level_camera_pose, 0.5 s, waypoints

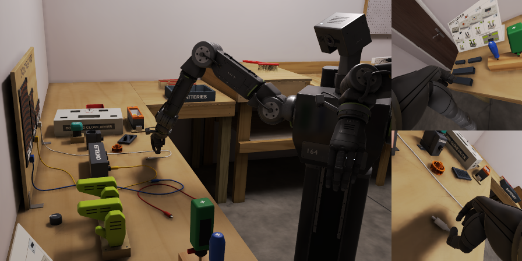R -146 600 1542, 0 100 0, -41 0 91, 7, tips 15 26 91, 15 54 91, 6 37 63, -9 34 55, -18 33 50. L 299 326 745, 0 100 0, 45 0 89, 81, tips 13 10 103, 18 -89 104, 3 -90 105, -11 -90 102, -24 -88 86. Base. Camera 628, 1 31 95, 100 -3 0
R464650636500600500459500591007t500500500i500500500m500500500r500500500l500500500 L575581436500600500545500589081t500500500i500500500m500500500r500500500l500500500 B500500500

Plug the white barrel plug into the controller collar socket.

R464657635
